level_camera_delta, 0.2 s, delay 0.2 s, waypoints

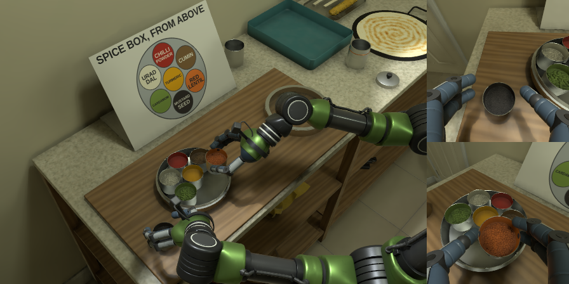R 3 875 706, -78 60 16, 11 -13 99, 48, tips 0 -33 145, 12 28 146, -12 35 146. L -121 891 514, -62 63 47, 68 12 73, 62, tips 0 40 145, 12 -39 147, -12 -40 147. Camera 990, -1 76 65, 100 1 0

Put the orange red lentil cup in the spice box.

R499548499500501500486t500502500i500501500m500495500 L500500501501500500501t500500500i500500500m500501500
